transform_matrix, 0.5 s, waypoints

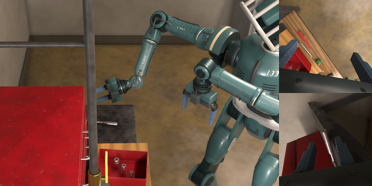R 431 -611 21, 83 -50 -24, -16 20 -97, 38. L 411 -66 260, 0 0 -100, 0 100 0, 110. Camera 1530 587 1426, -58 -49 -65, -67 74 4
right matrix: -0.530 -0.156 0.834 0.431 -0.844 0.200 -0.498 -0.611 -0.089 -0.967 -0.237 0.021; gripper: 0.038
left matrix: -1.000 0.000 0.000 0.411 0.000 1.000 0.000 -0.066 0.000 0.000 -1.000 0.260; gripper: 0.110

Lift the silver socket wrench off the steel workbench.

right matrix: -0.537 -0.172 0.826 0.477 -0.841 0.188 -0.507 -0.641 -0.068 -0.967 -0.246 0.009
